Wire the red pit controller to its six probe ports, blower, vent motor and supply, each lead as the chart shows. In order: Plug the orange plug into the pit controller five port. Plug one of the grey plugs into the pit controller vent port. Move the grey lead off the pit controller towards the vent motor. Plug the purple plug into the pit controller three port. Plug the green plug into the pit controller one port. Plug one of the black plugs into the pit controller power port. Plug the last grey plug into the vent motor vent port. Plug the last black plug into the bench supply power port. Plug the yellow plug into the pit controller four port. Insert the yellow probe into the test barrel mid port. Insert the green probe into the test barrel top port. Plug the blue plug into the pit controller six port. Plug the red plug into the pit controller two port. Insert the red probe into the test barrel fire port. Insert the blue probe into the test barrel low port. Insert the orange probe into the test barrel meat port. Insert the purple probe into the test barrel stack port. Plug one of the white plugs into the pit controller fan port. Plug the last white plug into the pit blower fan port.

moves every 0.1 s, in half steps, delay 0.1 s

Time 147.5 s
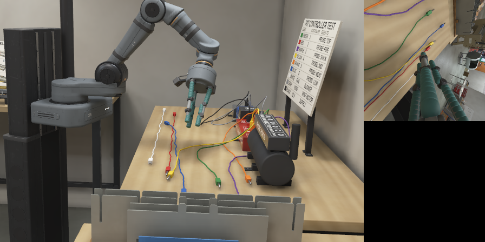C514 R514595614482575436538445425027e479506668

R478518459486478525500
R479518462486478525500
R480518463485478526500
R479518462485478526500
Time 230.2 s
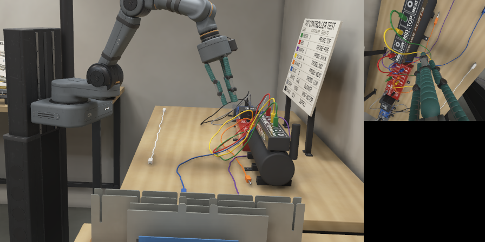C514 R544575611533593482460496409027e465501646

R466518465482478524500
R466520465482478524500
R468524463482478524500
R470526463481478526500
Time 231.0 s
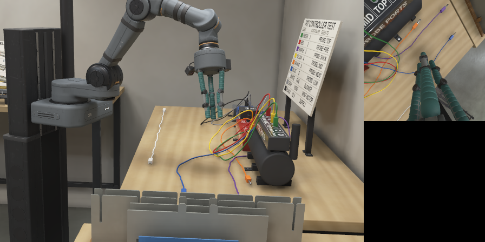C514 R530584595508592462501462407027e470504643

R477528460482478524500
R478526459482478524500
R477526460482476524500
R477526460480476523500
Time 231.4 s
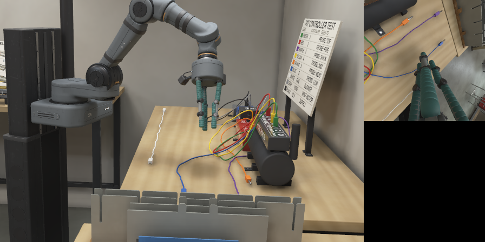C514 R525591585500587450524452416027e473506642

R480526460480478523500
R482524461483478522500
R482522461483478522500
R480522463480478523500
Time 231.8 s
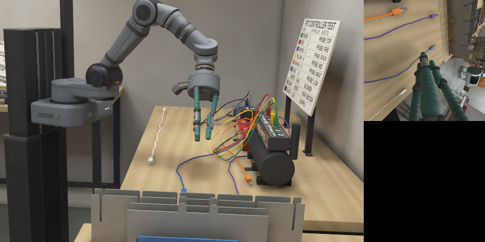C514 R520596576495578438548447430027e476508640

R484520465480476523500
R484518468480478523500
R484518468480478523500
R482520464482478524500
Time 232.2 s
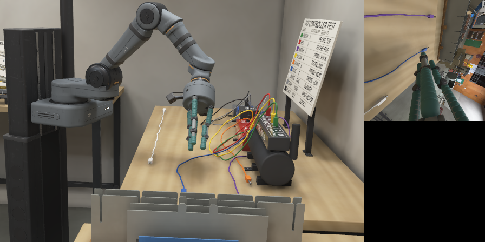C514 R516601568495567426568448448027e479511638

R480522460483478522500
R478530459484482518500
R478538456489486512500
R484540465494492508500
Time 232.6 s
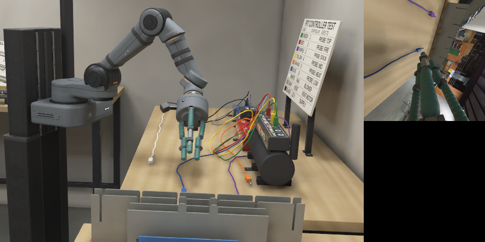C514 R512606560497556417583455467027e482516633

R490538477
R496530489
R496522495
R500512497
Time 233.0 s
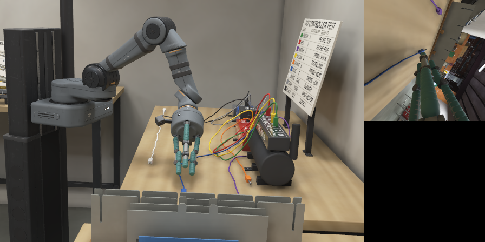C514 R509615554498554416585457471027e485523627

R500504500
hold
hold
R498500489
